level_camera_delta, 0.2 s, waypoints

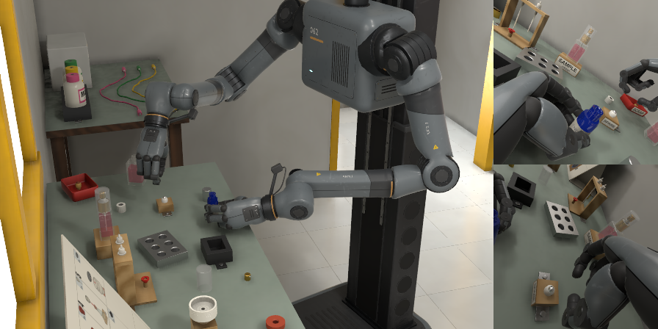R -243 803 1592, -2 100 0, -22 -1 -98, 13, tips 18 26 108, 26 65 109, 6 44 75, -13 40 67. L -93 849 1524, -67 33 67, 71 1 71, 19, tips 16 -25 123, 25 -61 125, 6 -60 124, -14 -43 56. Base. Camera 884, -1 43 90, 100 1 0

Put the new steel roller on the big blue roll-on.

R513520494503486497499t500502500i500500500m500500500r500500500 L500503500500500499485t507455479i498529486m500520490r500500500 B500500500
